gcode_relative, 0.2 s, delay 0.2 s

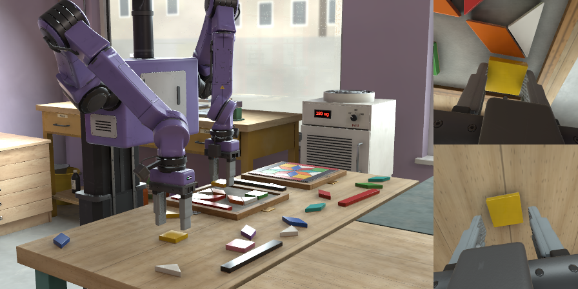R 441 -326 43, 0 0 -100, 100 7 0, 60. L 293 63 43, 0 0 -100, -100 0 0, 47. Base. Camera 1298 -1292 445, -59 79 -17, 80 60 -1

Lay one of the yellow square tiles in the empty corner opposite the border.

T2 G91 G1 X-0.8 Y0.7 Z-6.4 A0.0 B0.0 C0.0 S42.2
